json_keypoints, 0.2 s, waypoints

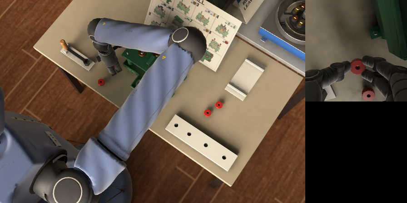R 574 116 794, -1 1 -100, -37 -93 0, 20, tips 0 -21 176, 15 21 178, -15 22 177. Base. Camera 196 -504 2509, 19 20 -96, 59 -81 -5
{"arm": {"points": [574.2, 115.0, 913.9, 580.9, 134.3, 794.0, 566.1, 97.1, 793.8], "thumb": [0.0, -21.1, 175.7], "index": [15.2, 21.1, 177.9], "middle": [-15.2, 21.8, 177.4]}, "base": [0.0, 0.0, 0.000]}

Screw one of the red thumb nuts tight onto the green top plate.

{"arm": {"points": [573.9, 114.4, 947.9, 577.8, 126.9, 827.9, 568.3, 103.2, 827.8], "thumb": [0.0, -3.5, 168.8], "index": [15.2, 6.4, 173.0], "middle": [-15.2, 7.8, 172.4]}}
